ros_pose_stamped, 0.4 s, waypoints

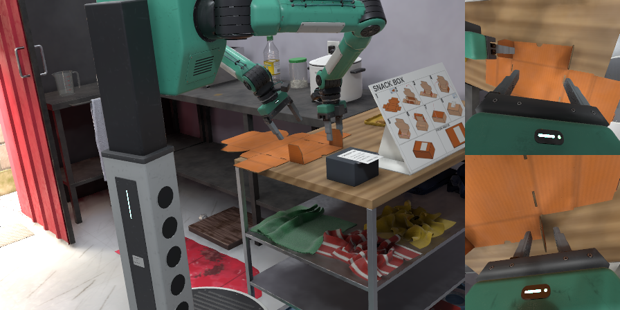R 574 -280 42, -5 -10 -99, 98 -22 -3, 46. L 417 -188 110, 31 -37 -88, -89 20 -40, 96. Base. Camera -1125 -1146 629, 74 59 -32, 59 -80 -10
right_pose: {position: {x: 0.5744, y: -0.2796, z: 0.0417}, orientation: {x: 0.778, y: 0.626, z: -0.050, w: 0.021}}
right_gripper: {position: 0.0462}
left_pose: {position: {x: 0.4169, y: -0.1877, z: 0.1101}, orientation: {x: -0.580, y: 0.776, z: -0.249, w: 0.012}}
left_gripper: {position: 0.0960}
base: {forward: 0.0000, left: 0.0000, turn_left: 0.000}

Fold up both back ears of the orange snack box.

right_pose: {position: {x: 0.5923, y: -0.2270, z: 0.0535}, orientation: {x: 0.778, y: 0.626, z: -0.051, w: 0.024}}
left_pose: {position: {x: 0.3888, y: -0.0916, z: 0.0761}, orientation: {x: -0.614, y: 0.781, z: -0.110, w: 0.022}}
base: {forward: -0.0001, left: 0.0001, turn_left: 0.000}
